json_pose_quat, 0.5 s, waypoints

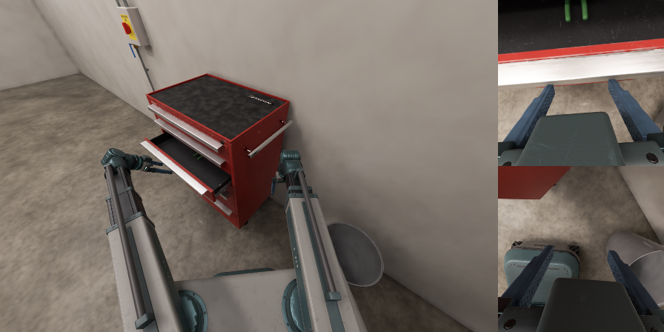R 510 -217 677, 1 -1 -100, 0 -100 1, 80. L 676 380 732, 45 -45 -77, -71 -71 0, 80. Camera 41 -6 1377, 69 -6 -73, -9 -100 0
{"right": {"position": [0.510, -0.217, 0.677], "rotation": [0.004, 1.000, 0.000, 0.004], "gripper": 0.080}, "left": {"position": [0.676, 0.380, 0.732], "rotation": [0.130, 0.869, -0.360, 0.315], "gripper": 0.080}}

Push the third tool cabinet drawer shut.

{"right": {"rotation": [0.004, 1.000, 0.000, 0.003]}, "left": {"position": [0.745, 0.311, 0.732], "rotation": [0.131, 0.867, -0.361, 0.316]}}
